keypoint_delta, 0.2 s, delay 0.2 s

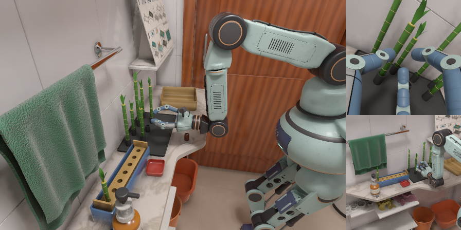R -65 468 758, -98 -1 19, 19 0 98, 27, tips 0 -22 147, 19 11 146, -19 10 147. Base. Camera 594, 0 51 86, 100 -1 0

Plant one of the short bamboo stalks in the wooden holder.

R482500503498500490501500508t500496499i504502500m496503500 B500500500
